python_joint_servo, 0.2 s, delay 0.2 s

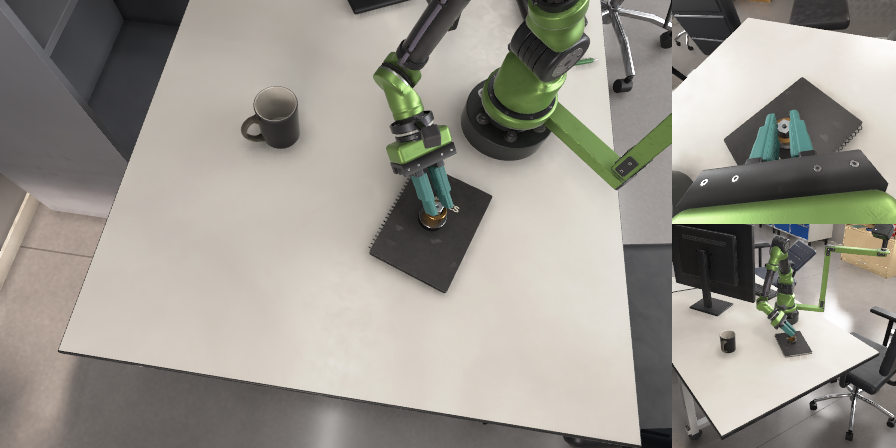R joints 5 20 -18 143 47 73 -2, 258 73 76, 12 77 -63, 99 -16 0, 19. Camera 590 237 777, -23 -31 -92, -81 59 0
arm.servo_j([0.093, 0.350, -0.310, 2.495, 0.828, 1.277, -0.036])
arm.gripper.move(0.019)

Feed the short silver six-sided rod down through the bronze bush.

arm.servo_j([0.091, 0.338, -0.312, 2.495, 0.819, 1.280, -0.023])
arm.gripper.move(0.039)
